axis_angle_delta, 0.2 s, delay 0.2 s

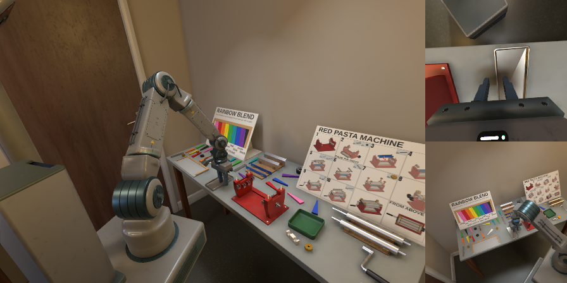R 501 -63 804, -1 -1 -100, 46 89 -1, 30. Base. Camera -248 -415 1371, 82 42 -38, 40 -91 -13

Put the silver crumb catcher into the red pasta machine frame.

position: 0.0 0.0 -0.5; rotation: 0.47 -0.16 -0.87 0.4
base: 0.0 0.0 0.0
